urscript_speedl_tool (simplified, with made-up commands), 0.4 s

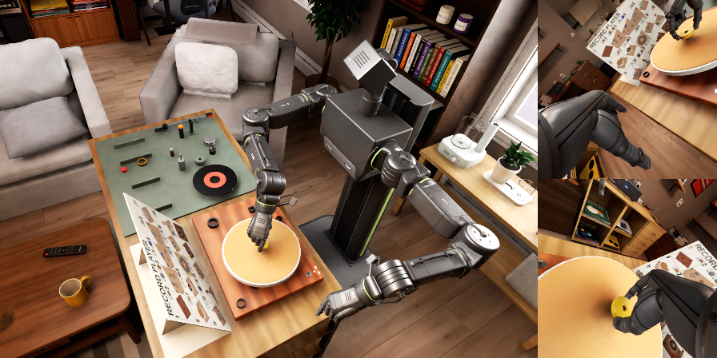R 38 938 609, 0 100 0, -28 0 -96, 20, tips 12 17 104, 12 61 105, 5 38 52, -9 36 47, -18 35 43. L 227 890 381, 0 100 0, 99 0 14, 54, tips 13 6 104, 13 -83 106, 5 -37 63, -8 -34 56, -18 -33 50. Base. Camera 1067, 4 73 69, 100 -6 0

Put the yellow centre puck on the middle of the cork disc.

right: speedl(in_tool([-0.002, -0.003, 0.002, 0.00, 0.00, 0.00]), a=5)
right: rq_move(239)
right: set_thumb([0.000, 0.000, 0.000])
right: set_index([0.000, 0.000, 0.000])
right: set_middle([0.000, 0.000, 0.000])
right: set_ring([0.000, 0.000, 0.000])
right: set_little([0.000, 0.000, 0.000])
left: speedl(in_tool([0.002, -0.001, -0.001, 0.00, 0.00, 0.00]), a=5)
left: rq_move(86)
left: set_thumb([0.000, 0.000, 0.000])
left: set_index([0.000, 0.000, 0.000])
left: set_middle([0.000, 0.000, 0.000])
left: set_ring([0.000, 0.000, 0.000])
left: set_little([0.000, 0.000, 0.000])
set_base([0.000, 0.000, 0.000])
